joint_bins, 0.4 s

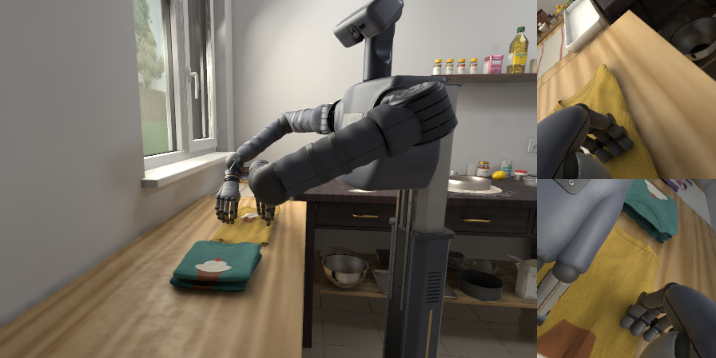R joints 92 75 -123 105 122 -38 -69, 426 -309 871, 0 0 -100, 28 96 0, 47, tips 15 16 125, 21 78 125, 4 78 125, -13 79 121, -27 81 110. L joints 62 -12 -94 83 71 -53 -13, 295 -269 871, 0 0 -100, 27 96 0, 48, tips 15 -15 124, 21 -78 125, 4 -78 125, -12 -79 122, -28 -81 109. Torso joints 729. Base. Camera 459 783 1206, -15 -97 -17, -99 15 0

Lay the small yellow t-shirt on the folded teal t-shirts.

125 126 128 125 130 130 125 125 128 128 128 128 128 128 128 128 128 128 128 128 128 128 128 117 128 137 125 120 120 122 128 128 128 128 128 128 128 128 128 128 128 128 128 128 128 128 128 128 128 128
